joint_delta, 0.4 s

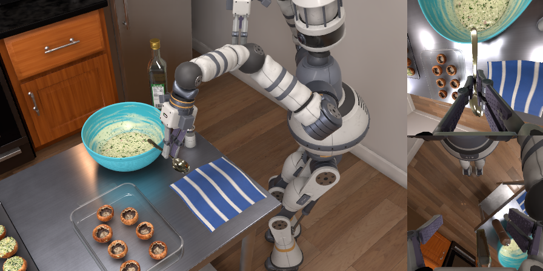R joints 165 -6 71 48 -25 -115 58, 279 30 294, 0 0 -100, 0 100 0, 120. L joints 138 -17 -83 75 62 -84 72, 447 428 156, 23 22 -95, -71 -63 -32, 6. Torso joints 430. Camera 260 1241 961, 8 -74 -67, -99 -11 0

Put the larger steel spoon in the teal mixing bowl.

R501501500501500500501500 L457522536272542457593494
